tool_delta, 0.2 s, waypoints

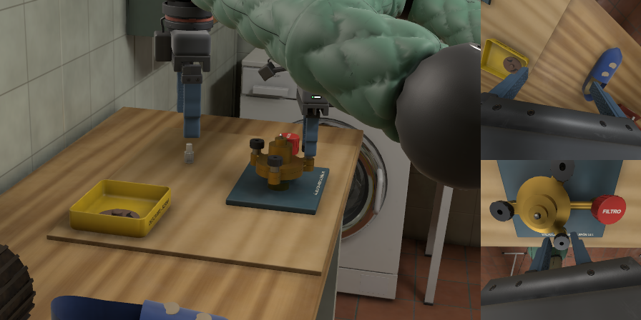R 142 454 1388, 0 100 0, -2 0 100, 34. L -60 306 1046, 0 100 0, 14 0 -99, 110. Camera 553, 1 33 94, 100 -4 0

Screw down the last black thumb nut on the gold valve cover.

R499500500500500443500 L500500500500500500500
